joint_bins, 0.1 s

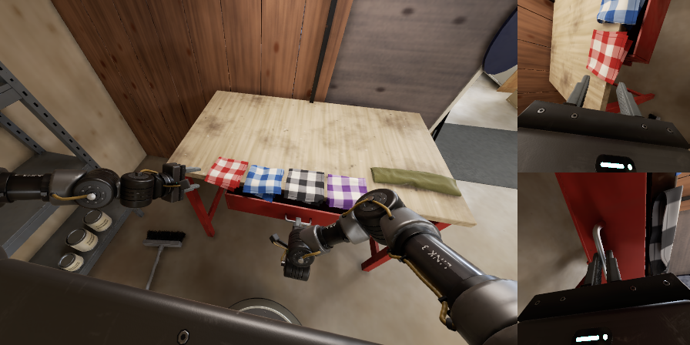R joints 60 -1 -136 86 -44 -93 91, 496 -76 724, 91 -3 -41, 41 -1 91, 10. L joints 68 71 -107 129 -1 -40 5, 499 307 919, 73 -29 -62, -64 2 -77, 50. Torso joints 766. Base. Camera 127 14 1457, 63 12 -77, 18 -98 0

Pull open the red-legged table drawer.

128 128 128 128 128 128 128 0 128 128 128 128 128 128 128 115 128 128 128 128
